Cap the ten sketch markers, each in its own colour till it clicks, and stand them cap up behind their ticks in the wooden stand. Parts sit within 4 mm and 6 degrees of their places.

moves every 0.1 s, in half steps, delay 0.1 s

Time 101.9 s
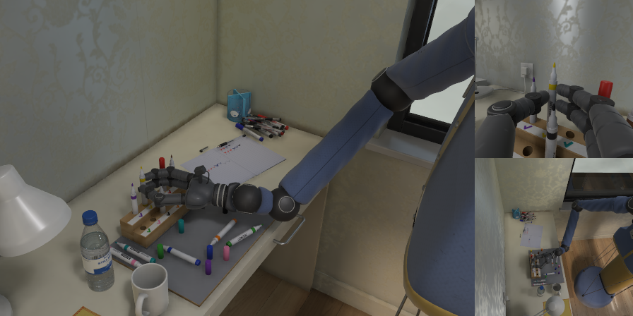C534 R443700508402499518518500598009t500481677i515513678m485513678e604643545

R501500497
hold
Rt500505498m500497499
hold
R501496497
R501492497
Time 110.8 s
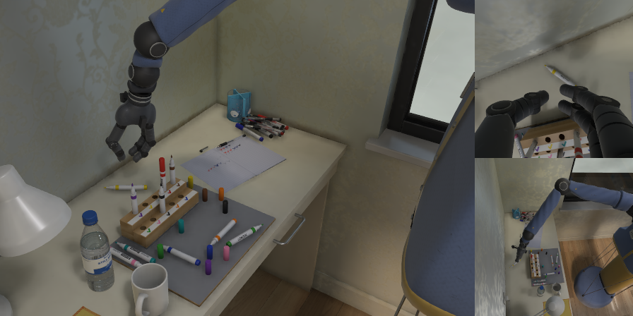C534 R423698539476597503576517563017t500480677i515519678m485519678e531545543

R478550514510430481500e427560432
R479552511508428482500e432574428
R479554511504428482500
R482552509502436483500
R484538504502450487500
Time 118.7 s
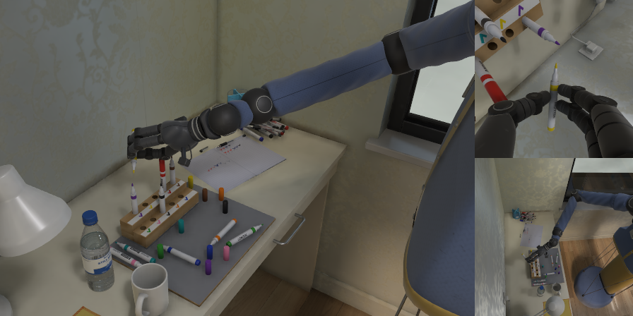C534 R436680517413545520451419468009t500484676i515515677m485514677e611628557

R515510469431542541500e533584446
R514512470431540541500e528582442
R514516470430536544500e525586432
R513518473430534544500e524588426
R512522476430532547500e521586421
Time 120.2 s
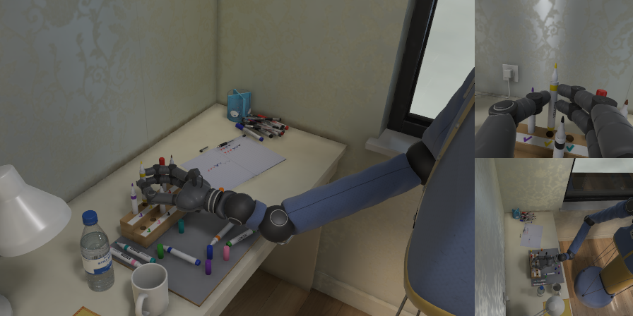C534 R443696507409499541541499591009t500483676i515515677m485514677e624677508

R500498496
hold
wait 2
R500498496
hold
R498498496
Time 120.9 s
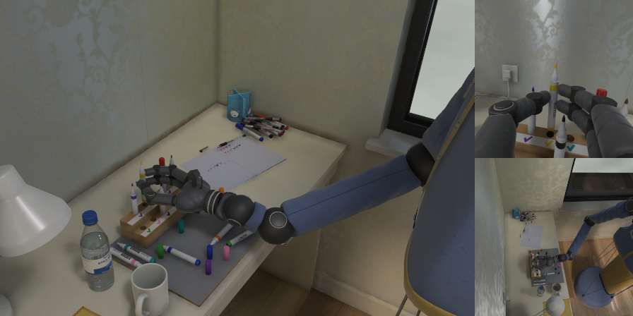C534 R443696507409499542542499591009t500483676i515515677m485514677e623677506

hold
hold
hold
R502502499498500496500
R503504501495500496500t500507497i500495498
R503504501
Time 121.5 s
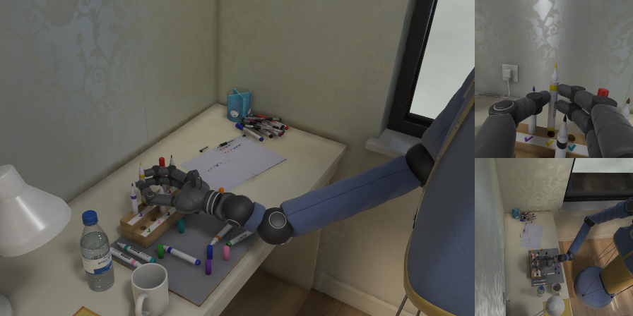C534 R443696507409500542541499591009t500483676i515515677m485514677e623677506

R501504497
hold
hold
hold
R501500497
R501504497
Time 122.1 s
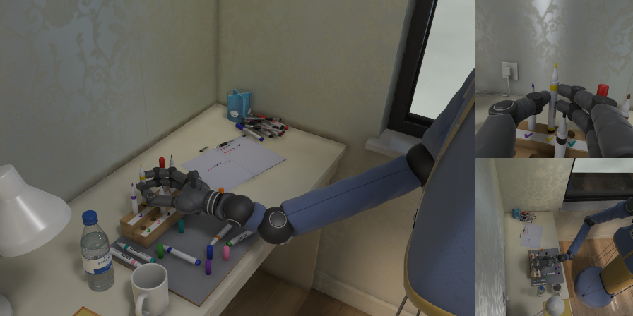C534 R443698507409501542542500591009t500484676i515515677m485514677e623677506

R501508497501500502500
R501508497
R501506497
R501504497
R502502499
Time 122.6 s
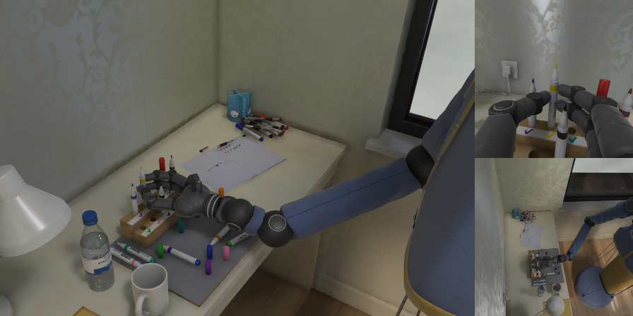C534 R443700507409501542542500591009t500484676i515515677m485514677e623678505

hold
hold
hold
R501508497
R501520497
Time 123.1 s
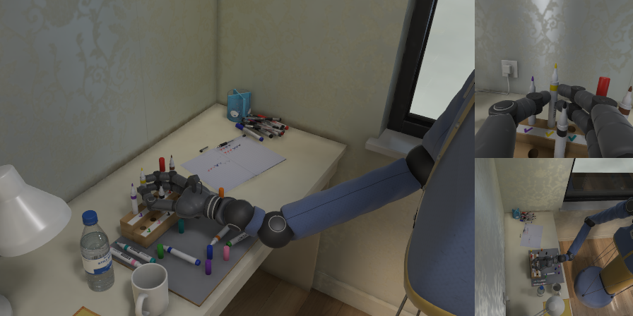C534 R443702507409501542542500591009t500484676i515515677m485514677e623678504

R501522497
R501516497e495498503
R501512497e496498505
R501508497t500504499i500496499m500496499e497500499
Rt500502500i500499500m500499500e499500498
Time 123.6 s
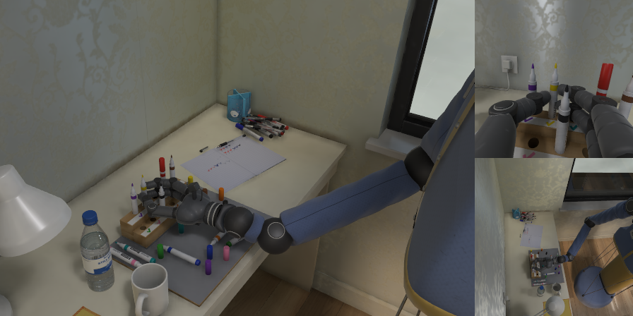C534 R443707507409501541541500591009t500484676i515515677m485514677e622679504

Rt500499500i500501500m500501500
Rt500499500i500501500m500501500
hold
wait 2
Rt500500499
hold
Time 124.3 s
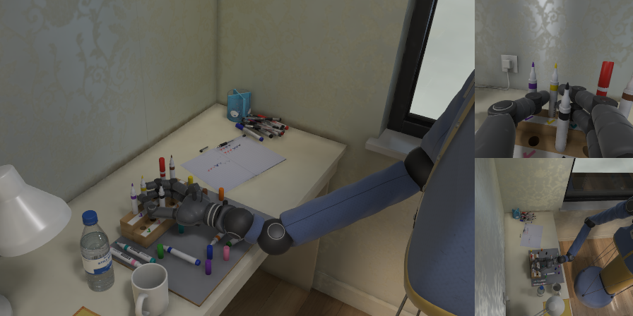C534 R443707507409501542542500591012t500482677i515516677m485516678e622679503

hold
hold
R501492497504498495500t500500501i500501500m500501500
R504484498507496492500i500501501
R505476497512494489500
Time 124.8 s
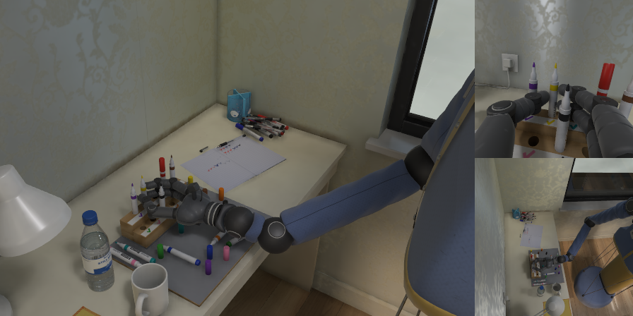C534 R443706507409502540540496591013t500481677i515517678m485516678e623677506

R507472496518492483500
R511464494523490479500
R515460494527486474500
R523456492536482470500e522442584
R531456490543476466500e526426595
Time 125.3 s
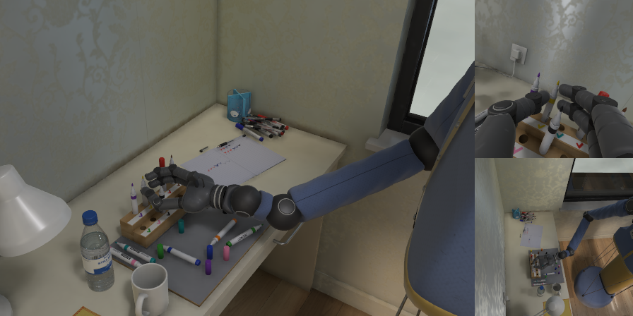C534 R447697506406514532526466590013t500482677i515517678m485517678e628668521

R542462489548472463500e530416599
R548466488553468463500e533410596
R556476486555464464500e535404590
R562484485555462464500e535402586
R565492486555460466500e534404577
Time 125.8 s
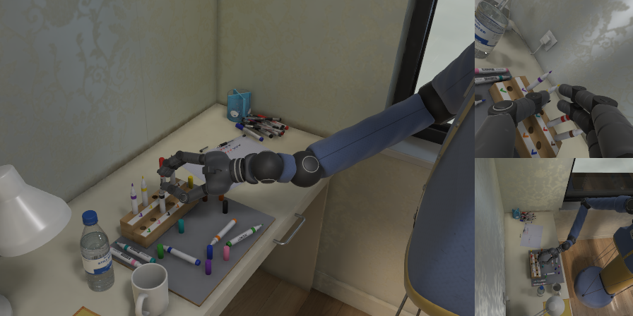C534 R459690503407532518488427567013t500482677i515517678m485517678e634650540

R565498486553458467500e531406567
R567504485552456470500e528410557
R568510484550454471500e526416549
R567516485550454471500e521424543
R567518485549452474500e515430537
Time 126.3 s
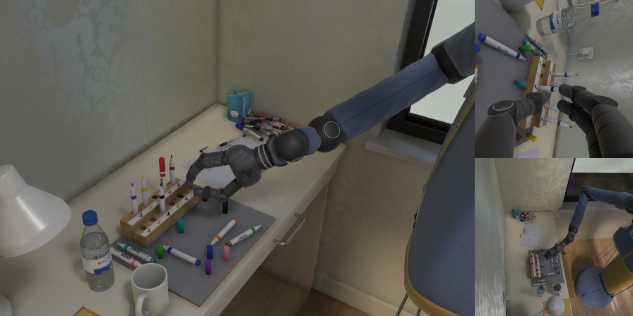C534 R477692499415552505449415512013t500482677i515517678m485517678e642627556

R565522486548450475500
R563526487546448476500
R560528489545446474500
R558528489545446474500
R555528489543444475500
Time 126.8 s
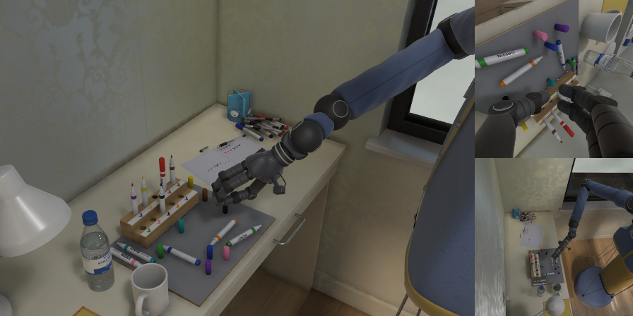C534 R495700495429570495441437449013t500482677i515517678m485517678e645613564

R552530491542440473500
R546530493542436473500e458476515
R540532494540434472500e444482514
R532530496539432470500e431490512
R526528498536430470500e415496507
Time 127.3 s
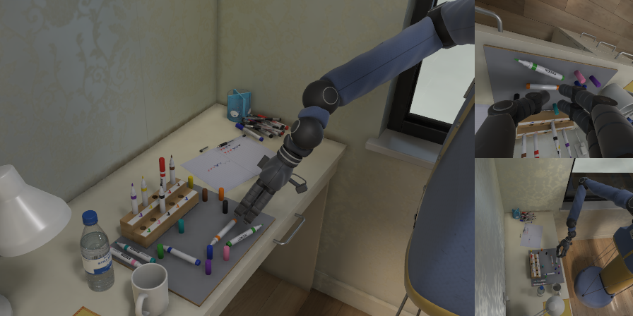C534 R509710494453588492482481403013t500482677i515517678m485517678e634606568

R518524500532428467500
R511522503530424463500
R497518506527422461500
R488514507524424460500e352496486
R483506507517440468500e362472488
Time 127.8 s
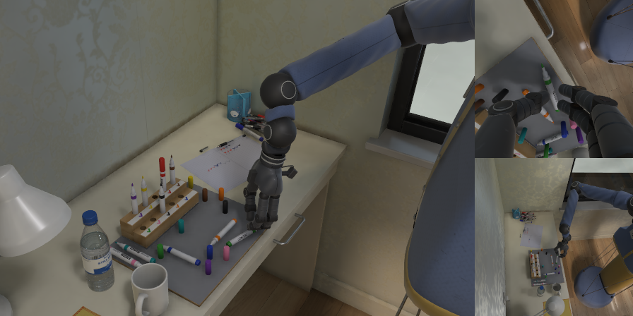C534 R512716495484598494544502410013t500482677i515517678m485517678e611607567

R485502506512460476500e385454493
R492498502506480486500e432466496
hold
hold
hold
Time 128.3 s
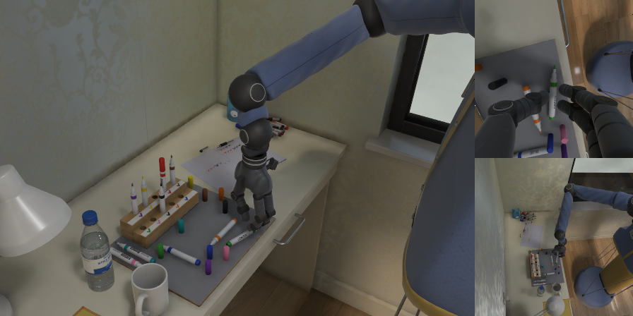C534 R510717496498600499566500425013t500482677i515517678m485517678e589600566

hold
hold
R499498498
R499498498
hold
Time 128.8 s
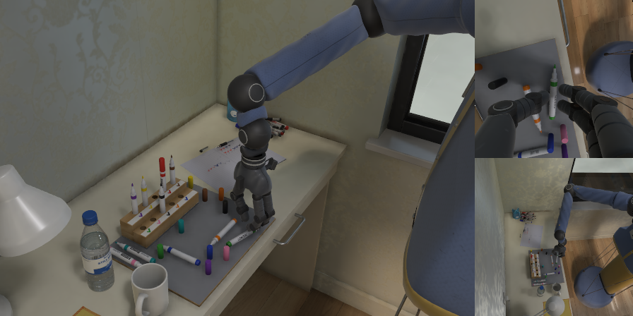C534 R509718496499600499566500424013t500482677i515517678m485517678e588600565

hold
R501514497503498501500e491494500
R501530497e484488500
R501534497e492500498
R501528497e501508497
R504522498
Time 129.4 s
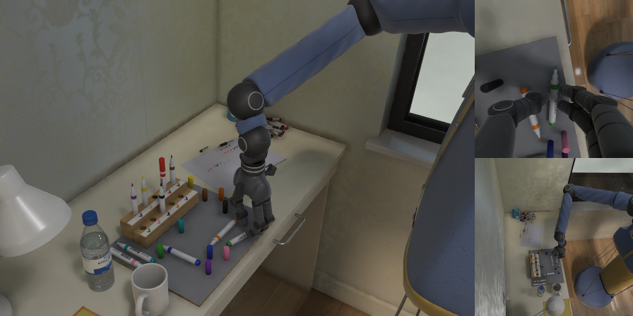C534 R509723496499600500566501425013t500482677i515517678m485517678e585599565

R502514499
R503506496
Rt500505500i500495500m500496500
hold
Rt500506500i500494500m500495500
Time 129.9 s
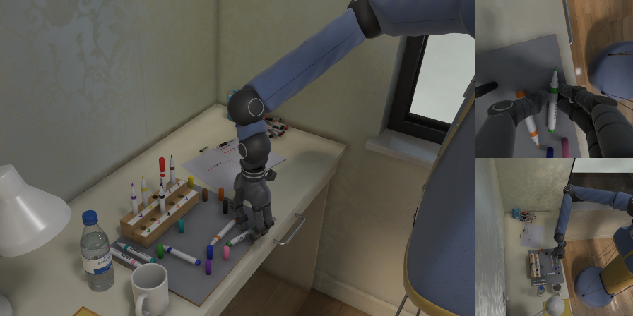C534 R509726496498600500566501425013t500482677i515517678m485516678e585600564

Rt500503499i500498499m500499500
Rt500506497i500496498m500497498
Rt500507497i500495498m500496498
R503502496
R503496496
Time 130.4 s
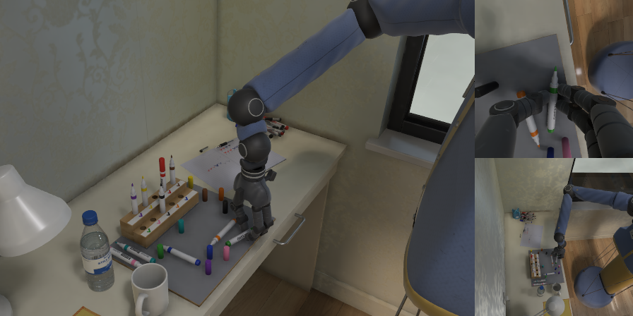C534 R509726497498600501566502425009t500483677i515515678m485514678e585600565

R503488496
R501478497
R501472497
R501472497
R501476497
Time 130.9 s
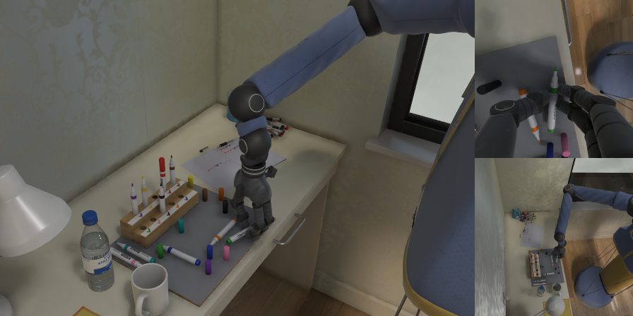C534 R510722496498600500566501425009t500484677i515515679m485515678e585598565

R501484497
hold
hold
hold
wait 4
R502496499496514509500
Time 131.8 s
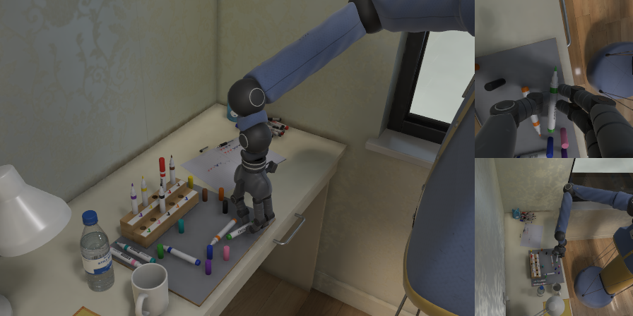C534 R510720496498600500566501425009t500484677i515515679m485515678e585597566

R502494499490532519500
R501490497481554528500
R495488496473570535500
R486486496468576538500e644506516
R479484495462576536500
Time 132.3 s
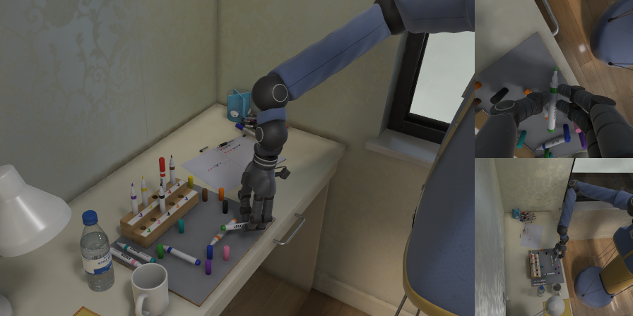C534 R508718496475596491527497404009t500484677i515515679m485515678e613600570

R472480494459572533500
R469480494455570531500
R464478492452568528500
R460478492449566527500
R457478491446562526500e551526484
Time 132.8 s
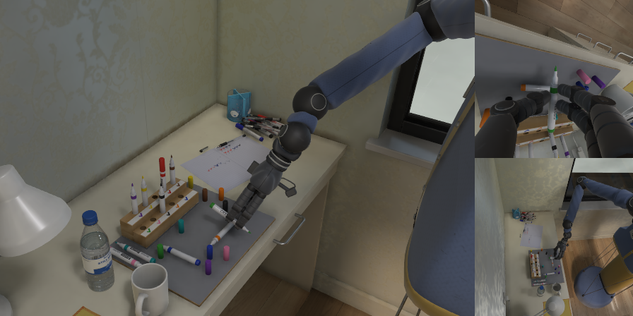C534 R499713494442580483467458415009t500484677i515515679m485515678e635605568

R454478490445560525500e534530484
R449476489444556523500
R446476488442554522500
R444478489441552520500
R444478489441548520500
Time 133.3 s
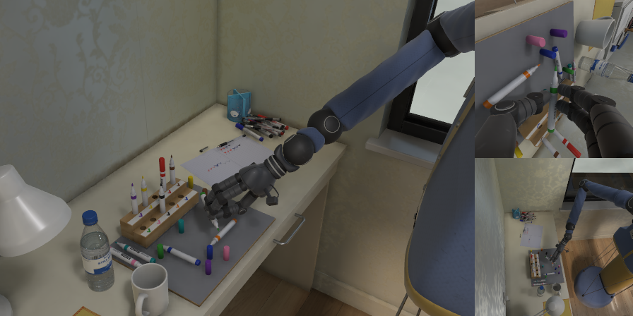C534 R486708493422560483447421467009t500484677i515515679m485515678e639613564

R441478486439546521500
R439480487438544520500e486568462
R439480487435542519500e480570458
R440482489434540521500e481576451
R442484488434538521500e481582442
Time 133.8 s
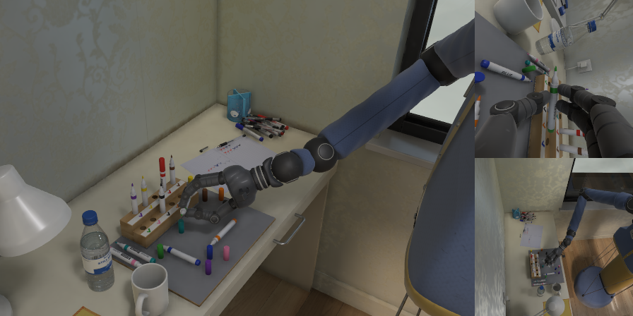C534 R468701490407535491465418545009t500484677i515515679m485515678e635635552

R440484489433538522500e477586435
R441488491431536523500e475590427
R443492492430534526500e475592418
R446496493427532530500e472592409
R450500495431528532500e471588402
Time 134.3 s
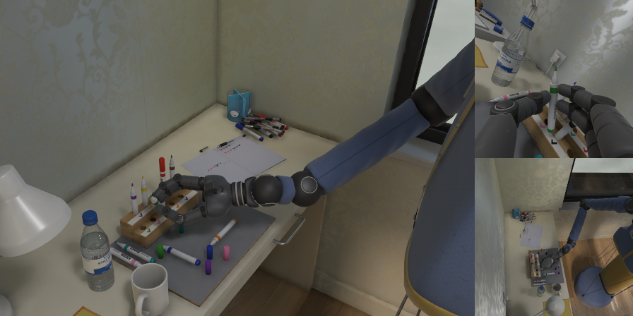C534 R452698489401514506501462593009t500484677i515515679m485515678e628658532

R464502496446522527500e478570416
R479502495465516519500e484546440
R492502498482508509500e492524468
R497498499
R501498497498502501500
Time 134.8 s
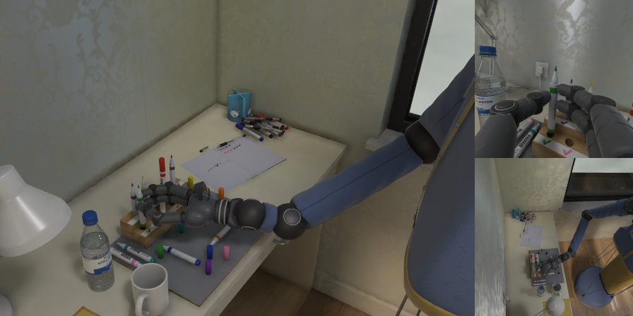C534 R445699489402501517517499598009t500484677i515515679m485515678e625668520

R500498496
hold
R498502496501500502500
R498506496502500504500
R500506496
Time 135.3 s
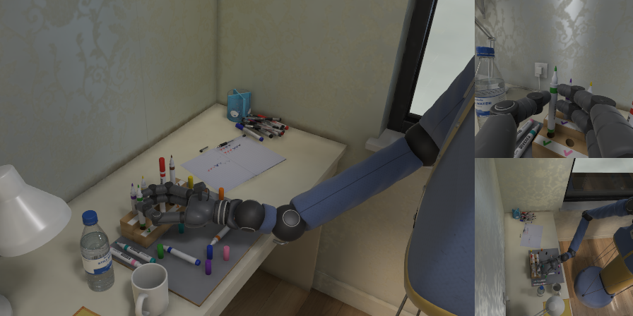C534 R444700489402500518518500598009t500484677i515515679m485515678e624669519

R501504497
R501500497
hold
hold
R502500499
